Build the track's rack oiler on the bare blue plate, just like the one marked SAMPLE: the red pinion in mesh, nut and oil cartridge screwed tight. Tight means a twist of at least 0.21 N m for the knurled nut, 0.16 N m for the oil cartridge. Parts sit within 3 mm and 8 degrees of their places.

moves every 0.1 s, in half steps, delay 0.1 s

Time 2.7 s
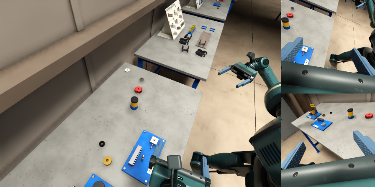C547 R628624394413527459460511591110e723650376 L541603289538545581592491462110e557627202

hold
B505501506
B517502520
B533504537
B546507551
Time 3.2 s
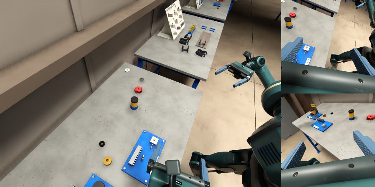C547 R621624394414527456457511590110e718650378 L538602287535545582593492465110e557627200

B552509559
B551508558
B543506549
B530504535
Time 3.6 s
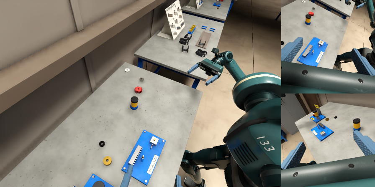C547 R582624393423527442443511581110e683650394 L518603274521545587598491481110e553627192

B514502516
hold
hold
hold
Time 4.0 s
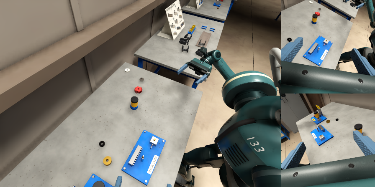C547 R573624392426527439439511579110e669650398 L514603270517545588599491485110e551627188

hold
hold
hold
R472508484503498498460
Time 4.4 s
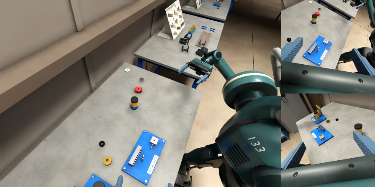C547 R573624392426527439439511579110e669650398 L515603270517545588599491485110e551627189

R443518466506494495460
R425528449508492494460
R419534441508492494462
R417536436509492493500
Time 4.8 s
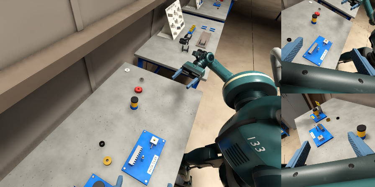C547 R561628384430532437436510576082e665647406 L514603270517545588599491485110e551627189

R417536436511492494500
R422534439509492495500
R429532441509492495500
R442526451508494497500
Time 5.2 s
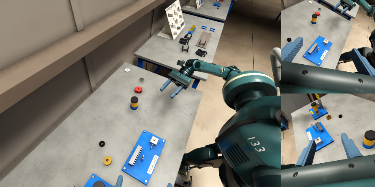C547 R544635371436539434431507572058e652635422 L514603270517545588599491485110e551627189

R460520468505496496500
R471514479503498498500
R476512486504500499500
R476512486503500498500
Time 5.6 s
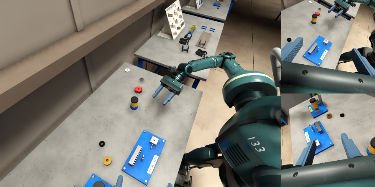C547 R535639364439543433429506570058e638618432 L515603270517545588599491485110e551627189

R475512481503498498500
R469516473503496498500
R448526457505494496500
R430536440509492495500
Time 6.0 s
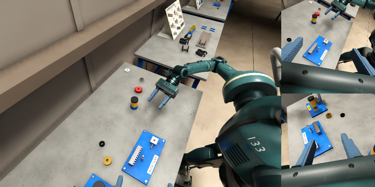C547 R529642359441546433427506568058e629626432 L515603270517545588599491485110e551627189

R422540429511490494500
R422540429511490494500
R425540429511490494500
R426540431511492494500
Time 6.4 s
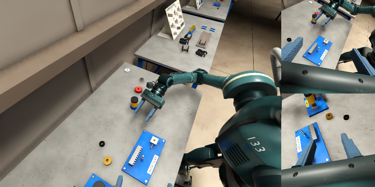C547 R512651344448553433422504563058e604644421 L515603270517545588599491485110e551627189

R426542431509492495500
R427542430510492497500
R427544430510490497500
R429544428510490497500
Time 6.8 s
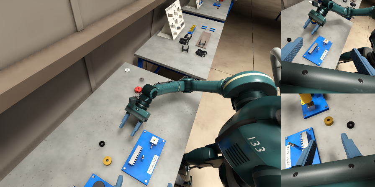C547 R496659328455560434418502557058e584648407 L515603270517545588599491485110e551627189

R432548429509492495500
R440546433509492495500
R459544444508494497500
R476534460506496498500
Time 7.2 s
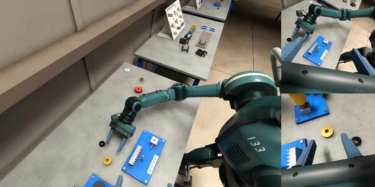C547 R483668313462566435414501551058e568647390 L514603270517545588599491485110e551627189

R489520483
hold
hold
hold
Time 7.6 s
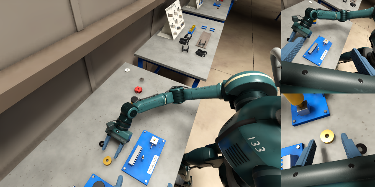C547 R481672309464568436413500550058e564647384 L515603270517545588599491485110e551627189

hold
R497510487
R496520475
R495528474
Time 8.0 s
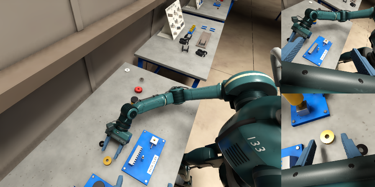C547 R480673308463568436413500550058e564647383 L515603270517545588599491485110e551627189

R491528479501500502500
R492526486e495500486
R493520488
R495514494
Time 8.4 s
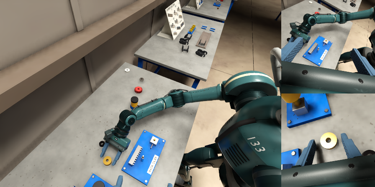C547 R479679304463568436413500550058e563648378 L515603270517545588599491485110e551627189

R498510494
hold
hold
R500500500500500500472
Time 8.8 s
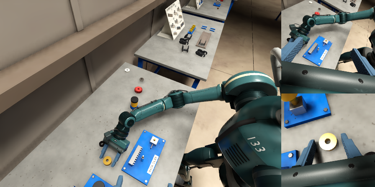C547 R478681303463568436413499550058e563648377 L515603270517545588599491485110e551627189

hold
hold
hold
hold
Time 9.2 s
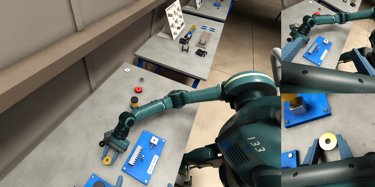C547 R478681303463568436413499550038e563648377 L515603270517545588599491485110e551627189

hold
R500500500500500500492
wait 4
R500492500505492509500
R500486500509482518500
R499482498513478523500
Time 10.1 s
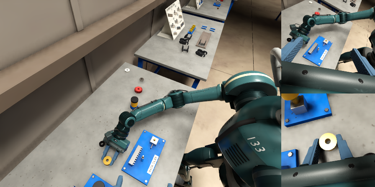C547 R478680303463568436411494546037e563648377 L514603270517545588599491485110e551627189

R500484500514478525500
R500484500515476526500
R501486502517476528500
R503486500518478526500
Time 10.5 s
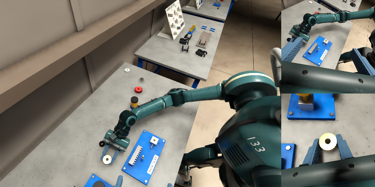C547 R478677303461567437408474529037e562647379 L514603270517545588599491485110e551627189

R503486500518478526500
R504486499518478526500
R506490501518478526500
R507488502518478526500e498488517
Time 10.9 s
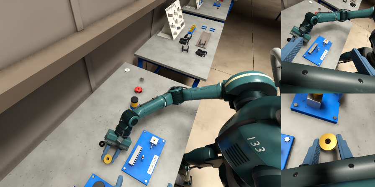C547 R479674303458568440412453509037e562645381 L514603270517545588599491485110e551627189

R506488501518478526500e498486517
R507488499520478525500
R510492500520480525500
R510490500520480525500
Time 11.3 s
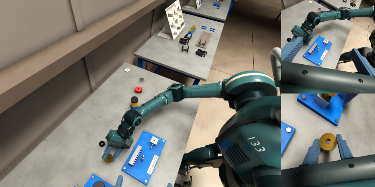C547 R481672303454568442423437487037e562643384 L514603270517545588599491485110e551627189

R508490501520480525500
R508490501521478524500
R510492500523478523500
R510490500523480523500
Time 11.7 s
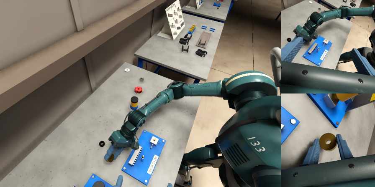C547 R483670303450568445440428466037e562641387 L514603270517545588599491485110e551627189

R508492501521480524500
R508492501523480523500
R510492500523480523500e494480512
R510490500524480522500
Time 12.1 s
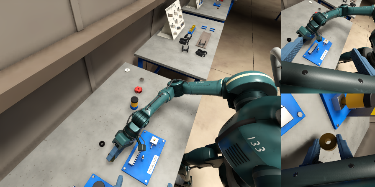C547 R484668303447568450459427445037e562639389 L514603270517545588599491485110e551627189

R511492501524480522500
R511494501524480522500
R511494501524480522500
R510492500526478520500
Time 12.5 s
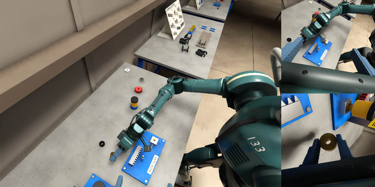C547 R487667303443568454480434428037e561635391 L514603270517545588599491485110e551627189

R510492500528478519500
R510492500528480519500
R511494501526480520500
R513494500528480519500
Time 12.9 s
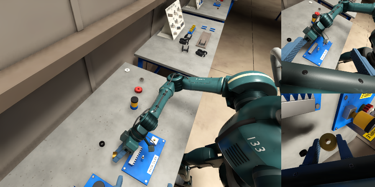C547 R489665303440568458501448414037e559631392 L514603270517545588599491485110e551627189

R511492501526480518500
R512494499528480516500e490474500
R511494501528480516500e490472500
R513494500528480516500e490470500
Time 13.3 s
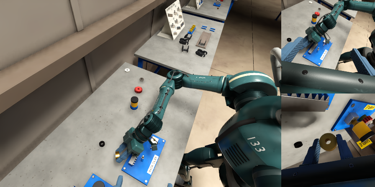C547 R491664303437568463521468407037e558627393 L514603270517545588599491485110e551627189

R511494501528480516500e492474499
R510494500529480515500
R511494501529480515500
R513492500529480515500
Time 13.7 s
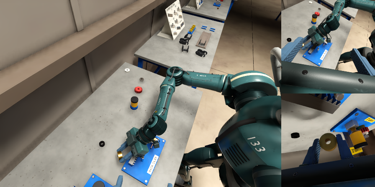C547 R494663304434568468537492407037e556621393 L514603270517545588599491485110e551627189

R513494500531480514500
R513494500530480512500
R511494501530480512500
R511496501531480511500
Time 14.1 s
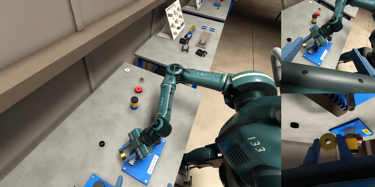C547 R496662304432568473550516415037e554616392 L514603270517545588599491485110e551627189

R513494500531480511500e489466486
R513494500531480511500e490466487
R511494501531480511500e491464485
R513496500532480508500e492468486
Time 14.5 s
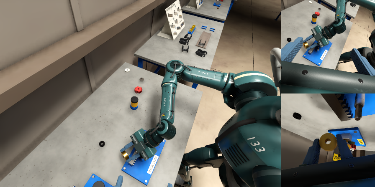C547 R499661304430568479559540430037e552609389 L514603270517545588599491485110e551627189

R513494500532480508500e492470483
R513494500532480508500e494472482
R513496500532480508500e493468478
R513496500532480505500
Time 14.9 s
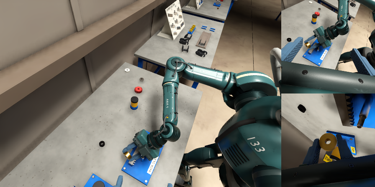C547 R502660304428568484565558451037e550603386 L514603270517545588599491485110e551627189

R512496503532480505500
R513494500532480505500
R513496500532480505500
R513496500534480504500
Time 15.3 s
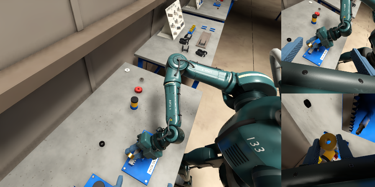C547 R504659305427568490568569477037e549596382 L514603270517545588599491485110e551627189

R514496502534480504500
R513494500532480503500
R514496502532480503500
R513496500532480503500e499466470
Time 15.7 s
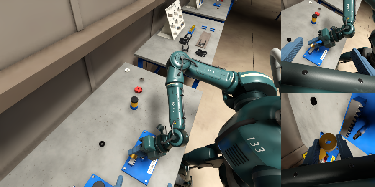C547 R507658305427568496568573505037e549590377 L514603270517545588599491485110e551627189

R513498500534480501500
R513496500533480500500
R514498502533482500500
R514498502533480500500
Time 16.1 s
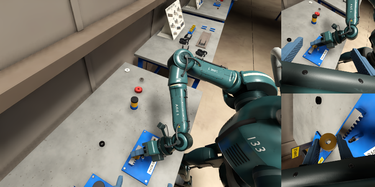C547 R510658305427568502564569533037e549583371 L514603270517545588599491485110e551627189

R514498499532480498500
R516498501533480497500
R514498502533480497500
R513500500533480497500
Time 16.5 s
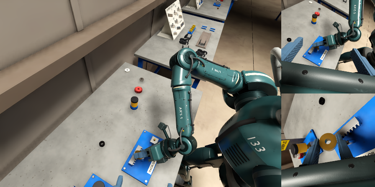C547 R513658305427568508559556558037e549579365 L514603270517545588599491485110e551627189

R514500499532480495500e507478467
R514502499532480495500e508478468
R514502502532480495500e508482471
R511506501532480493500
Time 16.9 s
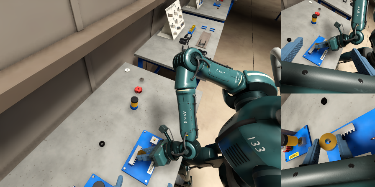C547 R516658306428568514550538578037e551574358 L515603270517545588599491485110e551627189

R511508501532480493500e499502483
R508510501531478494500e494516495
R506510501529478492500e491524502
R503510500528478493500e491524502
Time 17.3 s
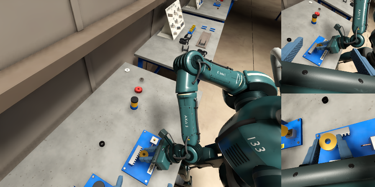C547 R518660306429568518538515591037e551574354 L514603270517545588599491485110e551627189

R501510502525480493500e495514496
R500506500515488496500
hold
R500500500
